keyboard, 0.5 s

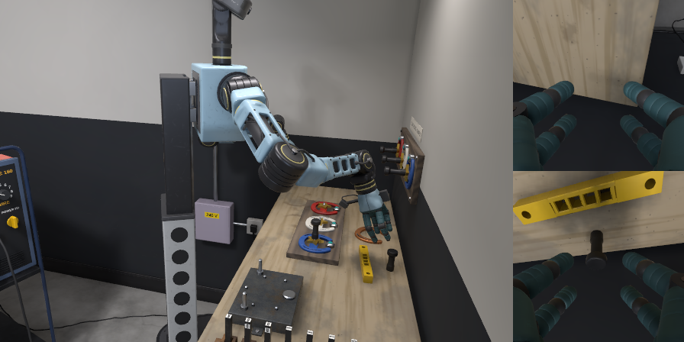R 382 497 990, 39 91 -17, 41 0 91, 43, tips 19 -30 131, 19 30 131, -19 30 131, -19 -30 131. L 177 498 1631, 37 92 15, -91 32 29, 44, tips 19 30 131, 19 -30 131, -19 -30 131, -19 30 131. Base. Camera 609, 1 30 95, 100 -3 0

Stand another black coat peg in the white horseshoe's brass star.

R> d32 f26 s17 L> x1
